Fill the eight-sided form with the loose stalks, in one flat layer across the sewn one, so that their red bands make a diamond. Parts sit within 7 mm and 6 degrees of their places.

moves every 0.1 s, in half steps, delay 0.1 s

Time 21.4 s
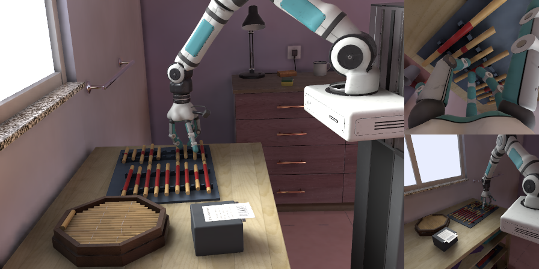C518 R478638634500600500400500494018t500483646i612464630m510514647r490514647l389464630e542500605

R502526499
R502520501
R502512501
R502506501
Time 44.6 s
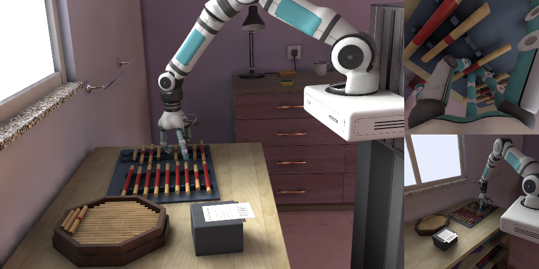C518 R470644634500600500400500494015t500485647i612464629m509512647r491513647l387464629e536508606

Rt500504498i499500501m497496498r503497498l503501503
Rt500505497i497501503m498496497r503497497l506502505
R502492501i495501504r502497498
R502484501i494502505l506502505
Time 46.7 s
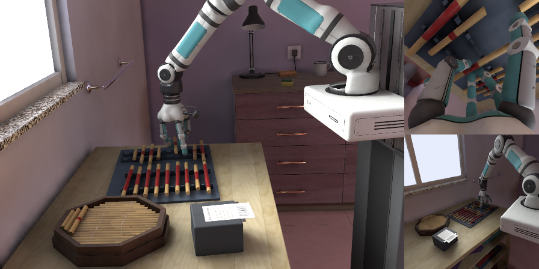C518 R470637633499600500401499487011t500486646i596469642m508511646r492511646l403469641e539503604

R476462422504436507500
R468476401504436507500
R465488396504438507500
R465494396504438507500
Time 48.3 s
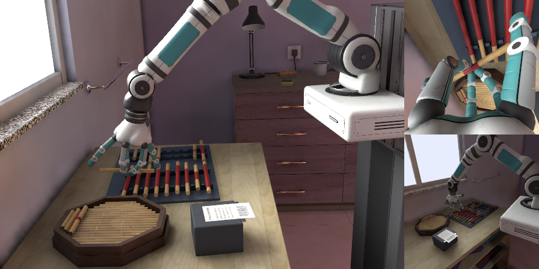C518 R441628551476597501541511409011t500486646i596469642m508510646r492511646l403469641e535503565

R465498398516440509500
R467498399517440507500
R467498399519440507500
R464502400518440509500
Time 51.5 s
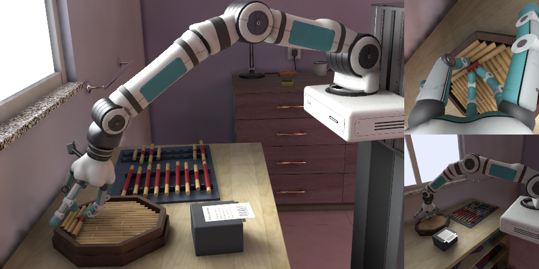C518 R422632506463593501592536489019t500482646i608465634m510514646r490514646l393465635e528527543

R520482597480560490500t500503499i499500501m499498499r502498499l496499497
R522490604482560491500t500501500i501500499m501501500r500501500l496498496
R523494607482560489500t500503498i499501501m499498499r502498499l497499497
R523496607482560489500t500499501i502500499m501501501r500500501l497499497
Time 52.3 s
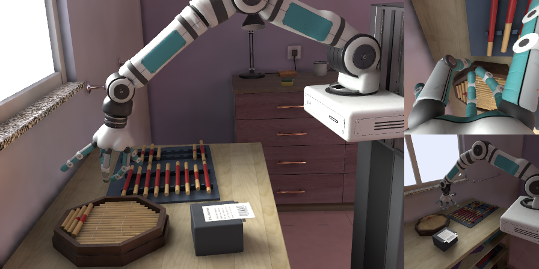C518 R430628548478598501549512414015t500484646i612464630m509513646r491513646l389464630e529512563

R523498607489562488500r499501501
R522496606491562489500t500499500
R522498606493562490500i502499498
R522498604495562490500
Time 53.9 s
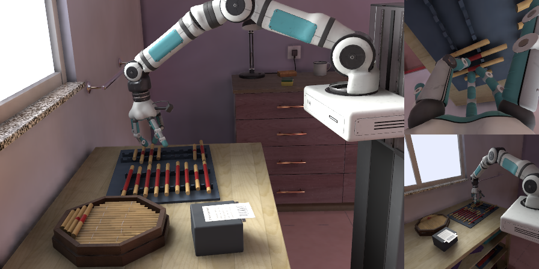C518 R448635632509600500403509478018t500483646i613463629m510514647r490513647l387464629e527522603

hold
hold
hold
hold
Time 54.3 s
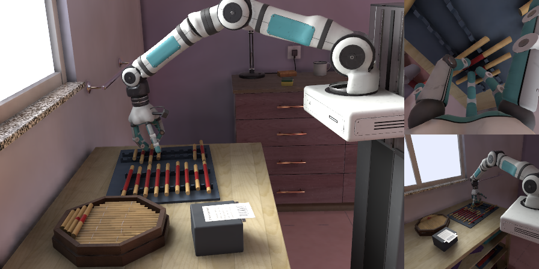C518 R449638633512599501401513495018t500483646i613463629m510514647r490513647l387464629e526526604

hold
R501498496
hold
R503498497
hold
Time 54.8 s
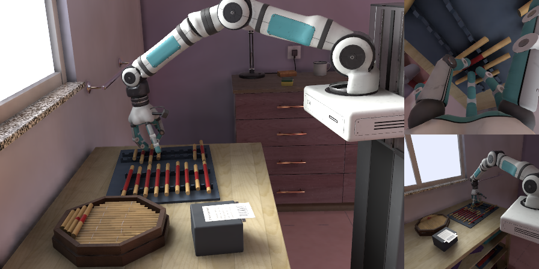C518 R448638632512599501401512494018t500483646i613463629m510514647r490513647l387464629e526526603

hold
hold
R502512501
R502524501
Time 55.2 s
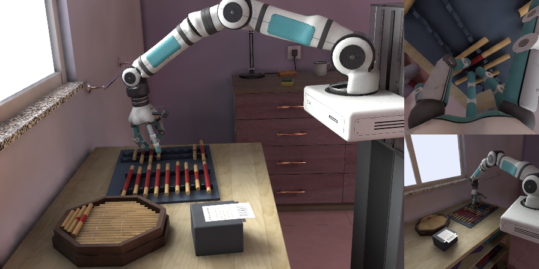C518 R449638632512599501401512494018t500483646i613463629m510514647r490513647l387464629e526526603

R502528501
R502520501
R502512501
R502506499
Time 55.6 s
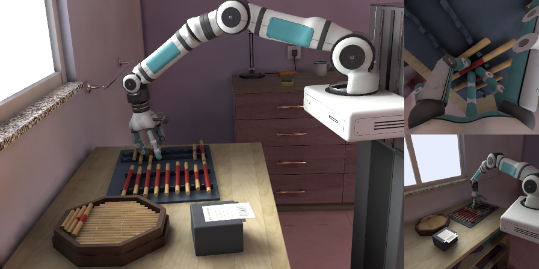C518 R449643633512599501401512494017t500483646i613463629m510513647r490513647l387464629e524529604

R502504499r500501500
hold
Rt500501500m499500500r501500500
Rt500505500m497498500r503498500
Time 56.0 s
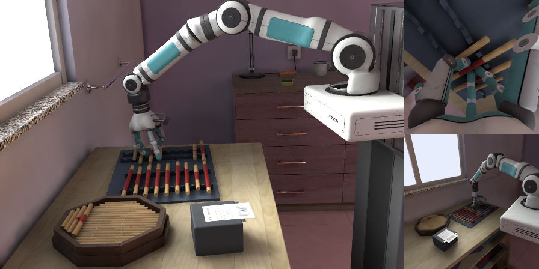C518 R449644633512599501401512494016t500483646i613463629m510512646r490512646l387464629e524529604

Rr503498501
Rt500501499m499500500r501501500
Rt500503497i498501502m499498498r501498498l503501503
Rt500504497i495502505m499498498l506502505
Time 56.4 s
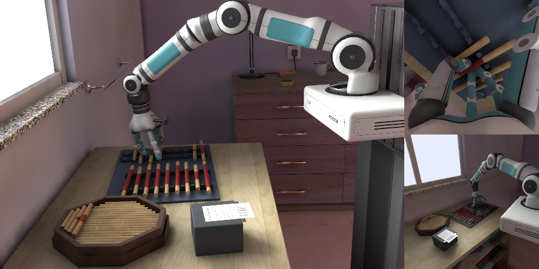C518 R449644632512599501401512494012t500485647i613463629m508511646r492511646l387464629e524529604

Rt500505498i493502506m499497499r501498499
R502494501i493502506l506502505
R502486501l506502505
R502470499i495502504r501497499l506502505
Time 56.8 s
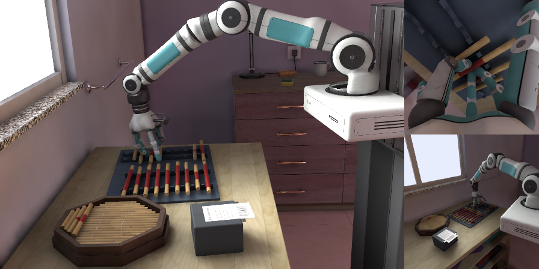C518 R449643633512599501401512494011t500486646i606465635m508510646r492511646l394466635e524529604

R502460499l506502504
R502470499l505501503
R502490499
Ri498500501m499496498l504501502
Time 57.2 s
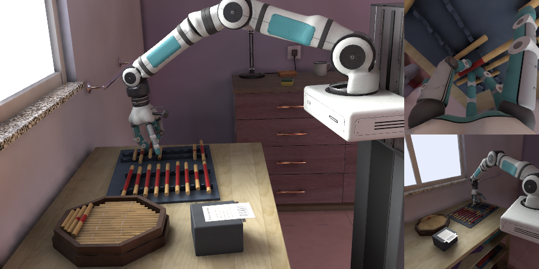C518 R449638632512599501401512494010t500486646i603467638m508510646r492510646l401468640e526526603

hold
R502494499499500502500
R502476492498502506500i498501501
R499456481500502508500i497501502r500496498
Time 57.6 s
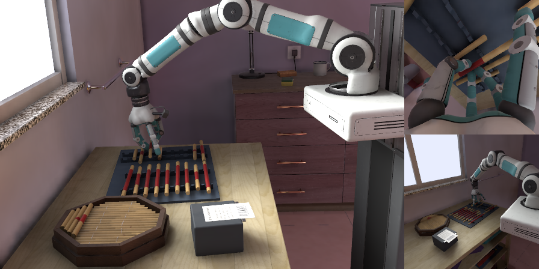C518 R449637632511599501401512494010t500486646i601467639m508510646r493510646l404469641e526525603

R494452448501502511500
R489462416501502513500i497501502
R485476394499502512500
R484488389499502510500
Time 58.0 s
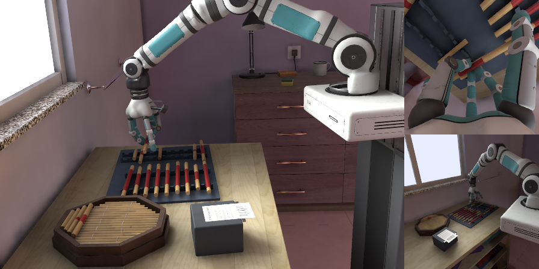C518 R446629619503600501400503496010t500486646i597468641m508510646r492510645l404469641e529515598

R485496387499502510500
R483498387499502512500
R484498389499502512500
R484496389499502512500
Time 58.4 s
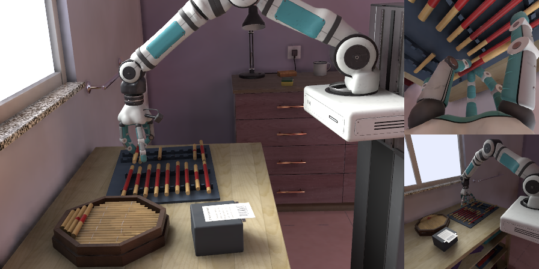C518 R442628595495600501400495498010t500486646i597468642m508510646r492510645l404469641e530510587

R484498389499502512500
R484498389499502512500
R484498389499502512500
R484498389499502512500
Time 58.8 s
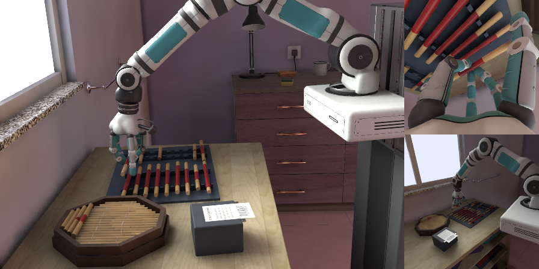C518 R438628571487599501401487499010t500486646i597468642m508510646r492510645l404469641e530508576

R483498391499502512500
R483498391497502512500r500497499
R483498391497502512500
R484498389499502512500
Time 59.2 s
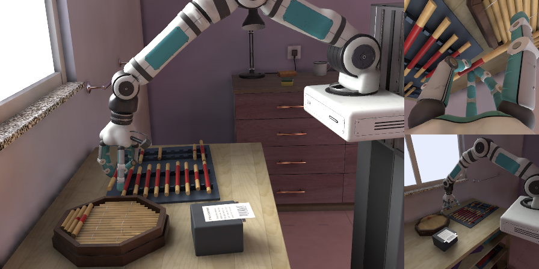C518 R434628550479598500402479501010t500486646i597468642m508510646r492510645l404469641e530509564

R484498389499502512500
R483498391499502512500
R483502391499502512500
R482506395499500512500
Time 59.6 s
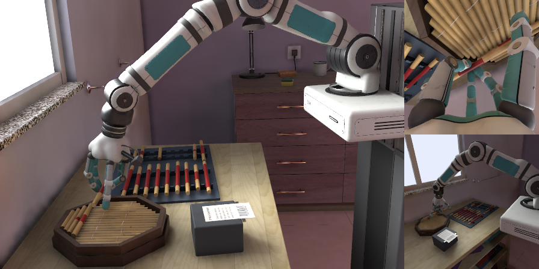C518 R429628523470595500405470503010t500486646i597468642m508510646r492510646l404469641e530514553

R482516410499500512500
R483526429497502510500
R489528459498502508500
R494522486
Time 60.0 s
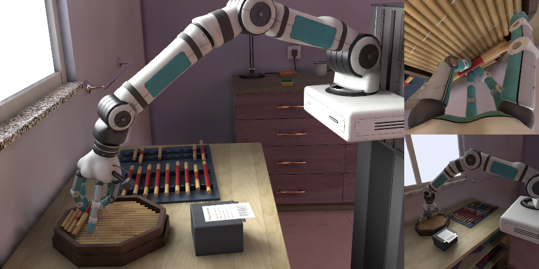C518 R425633505464593500407464504010t500486646i597468642m508510646r492510646l404469641e529524543

R498510499
hold
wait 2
Rm500496498r499497499
R503496505
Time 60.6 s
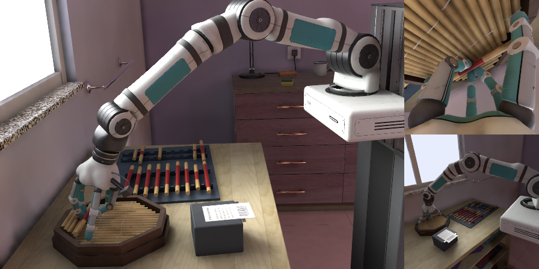C518 R424635504462593500407462504010t500486646i597468642m508510646r492510646l404469641e529527542

R502496507
hold
hold
hold
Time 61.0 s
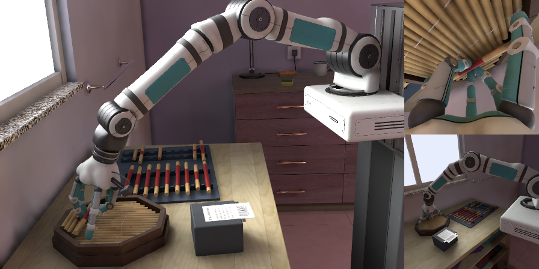C518 R424635504462593500407462504010t500486646i597468642m508510646r492510646l404469641e529526542

R501502502t500502499m500498500r500499500
R501504502t500501500m499500500r500499500
Rt500499500m500501500r500501500
Rm501501500r499501500
R496496501t500499499
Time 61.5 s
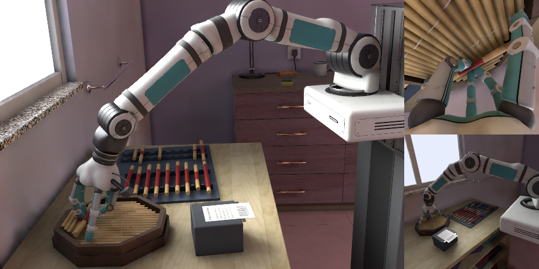C518 R424636504462593500407462504011t500485647i597468642m508510646r492510646l404469641e529527542

R491496502t500499500m502501500r498501500
R495496503t500497500m502502500r498503500
R501492502i504499498m502503500r498503500l496499498
R505484504
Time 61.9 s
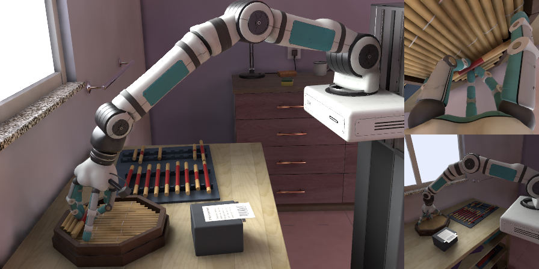C518 R423636504462593500407462505015t500483647i597468642m509512646r490512646l404469641e528528542

R505476510t500501500i509497494m500501500r501500500l491497494
R511468532500498492500i509497492l489497492
R518466559500496485500i508497493r501500500l489497492
R528472585501496482500i507498494m500500501r500500501l492497493
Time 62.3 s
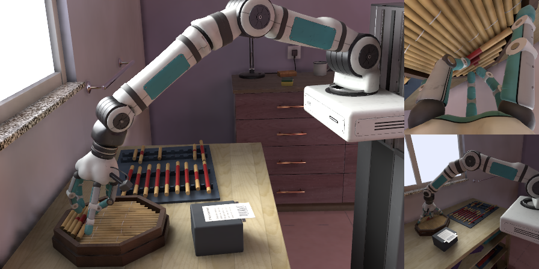C518 R424632507464593500407464504018t500482647i604466637m510514646r490513646l396466636e529524544

R533482601502496480500
R536492606502496480500i506498495l498499498
R534496607502498480500l498499498
R536498608502498480500i504499496
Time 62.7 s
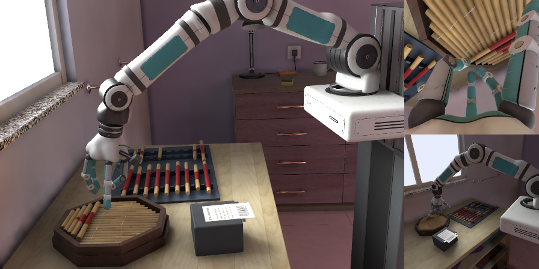C518 R431628527477597500403477501018t500483647i609464633m510514647r490514647l391464633e529515554

R536498608502496480500l497499497
R536500608502496480500
R534506607500496479500
R531520601500496479500
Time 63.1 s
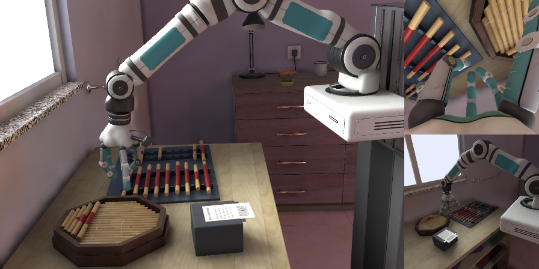C518 R438628547490599500401490498018t500483647i612464630m510514647r490513647l389464631e529511564

R527532587502496480500
R517538557502496480500
R509538527501498482500
R504524507501498490500
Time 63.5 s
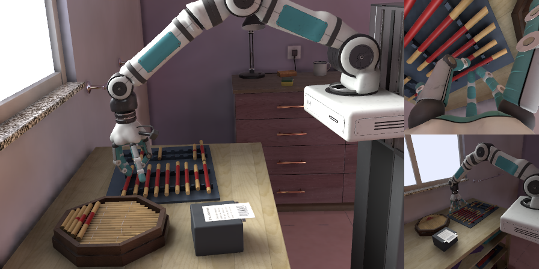C518 R444634567507600500400507495018t500483647i613463629m510514647r490513647l389464631e526516572

hold
R502496501500500500500
hold
hold
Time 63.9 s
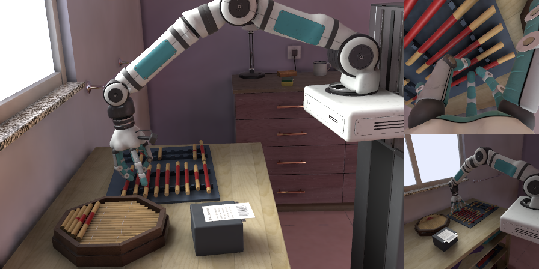C518 R445638568512599500401512494018t500483647i613463629m510514647r490513647l389464631e524520573

hold
hold
R502498501
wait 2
R500512500
R500526500
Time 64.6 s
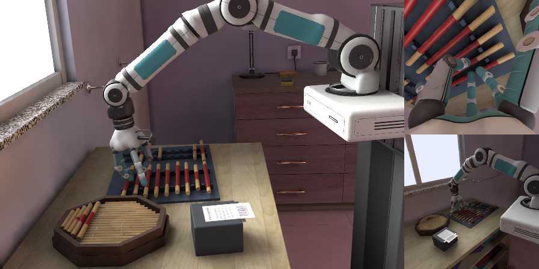C518 R445638568512599500401512494018t500483647i613463629m510514647r490513647l389464631e524520573

R502528501
R502520501
R502512501
R503508503r500501500
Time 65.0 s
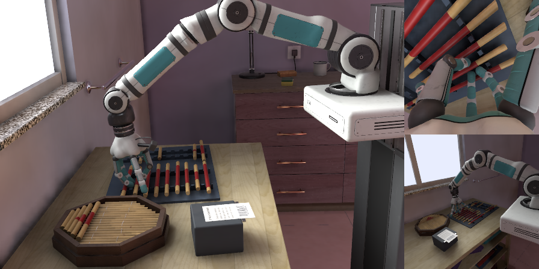C518 R445643568512599500401512494017t500483647i613463629m510513647r490512647l389464631e522524572

Rm500501500r500502500
R501502502m500502500
hold
R502502501t500503500m497499501r502499501l498500498
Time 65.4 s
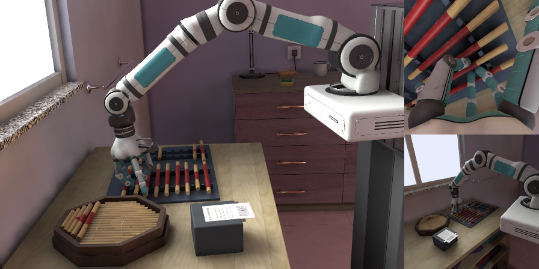C518 R445644568512599500401512494016t500483647i613463629m510512646r491512646l389464631e522524572

Rt500505500m497498501r502498501
Rt500501499m499501500r500501500
Rt500504498i497501503m498498498r502498498l500500499
Rt500505497i494502505r502498498l502501502
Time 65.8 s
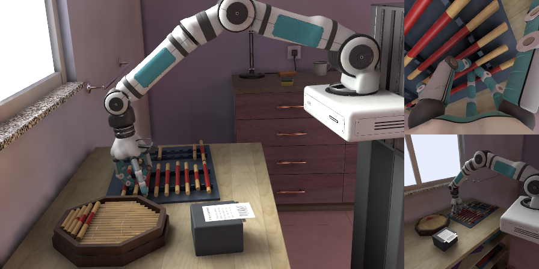C518 R445644568512599500401512494012t500485647i613463629m508511646r492510646l390464632e522524572

Rl504501503
R501498502i494502505l504501503
R501492502i494502505
R502480501i494502505m499498499l505501504
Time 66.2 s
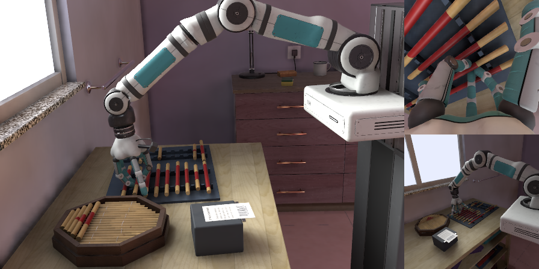C518 R445644568512599500401512494011t500486646i607466634m508511646r492510646l395466636e522524572

R504462501i494502504l506502504
R504462501i494502504r501497499l504501503
R501478502i495502503l501500501
Ri495501503l502501501
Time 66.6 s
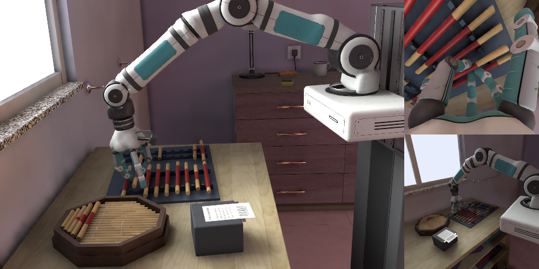C518 R445638568512599500401512494011t500486646i600468639m508511646r492511646l400467639e523521573

Rl501500500
Rm500497499l500500499
R502492501499486502500r501497498l501501501
R502486501496460505500l504501502
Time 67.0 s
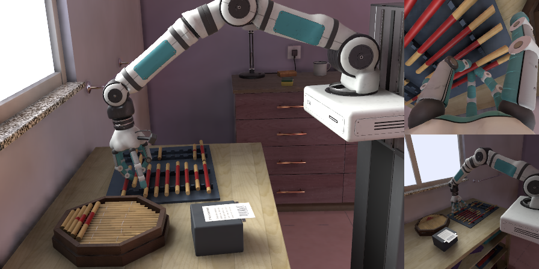C518 R445638568512599500401512493011t500486646i596469642m508511646r492511646l400467639e523521573

R501478496493442509500
R500472492495438511500l502501501
R499470483497438512500l501500500
R498474472497436512500
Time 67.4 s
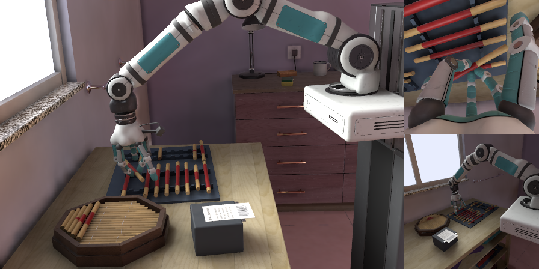C518 R444633566505600501411505454011t500486646i596469642m508511646r492510646l404469642e526515572

R495478461497436510500
R490482454499438510500
R492488450501438511500
R492490450503436511500
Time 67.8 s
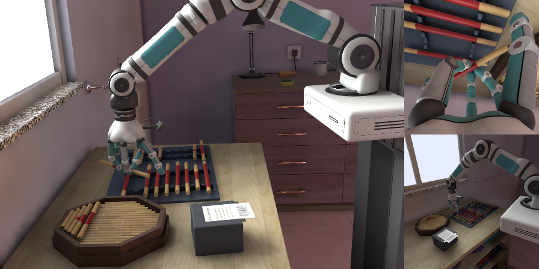C518 R442629557497600500442498419011t500486646i596469642m508511646r492510646l405469642e529511569

R492492450503436511500
R490494449503438511500
R490496449505438510500
R489498451507438510500
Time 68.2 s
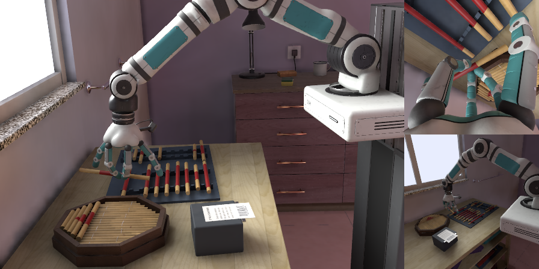C518 R440628546489599500486498401011t500486646i596469642m508511646r492510646l405469642e530510563

R492498450507438510500
R491498452509438511500
R492498450511436512500
R490498449511438512500r500497499
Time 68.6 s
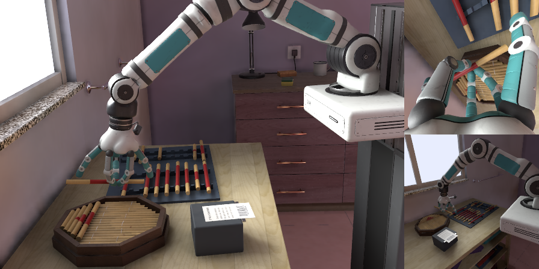C518 R437628535482598500532506405011t500486646i596469642m508511646r492510646l405469642e531511558

R490500449511438512500
R491500452513438512500
R491502452515440513500
R489504451515440513500
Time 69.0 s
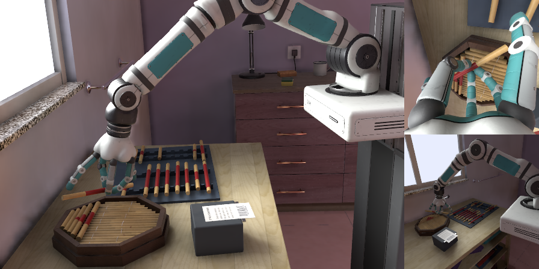C518 R434628524474597499570518431011t500486646i596469642m508511646r492510646l405469642e532512553

R489508453518440511500
R489510457519440512500
R491514466519442512500
R493516475519442512500
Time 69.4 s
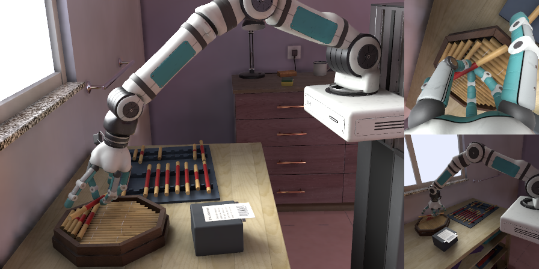C518 R431631514466594499590532471011t500486646i596469642m508511646r492510646l405469642e532515548

R494520484516456509500
R496520493507480504500
R496514499
R499506502
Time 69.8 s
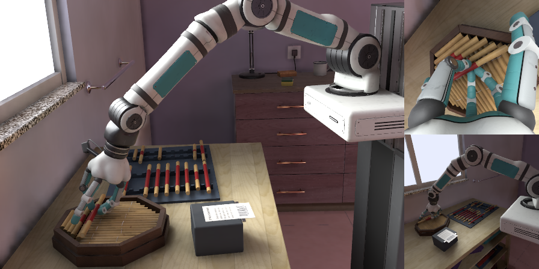C518 R429635510462593499593538497011t500486646i596469642m508511646r492510646l405469642e531519545

R503500503500500500500
hold
hold
hold
R500500500t500503498m500498499r500497499
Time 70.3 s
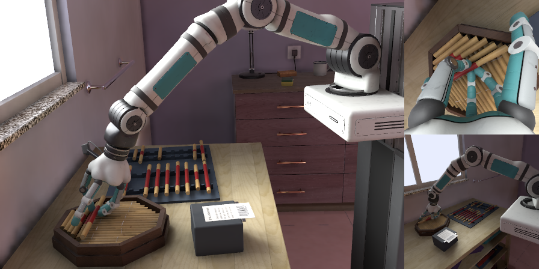C518 R430636510462593499593538498011t500486646i596469642m508511646r492510646l405469642e530520545

R500502500t500501500m500499500r500499500
R501502502t500499500m500501500r500501500
Rm501501500
R497498503t500499500m501501500r499501500
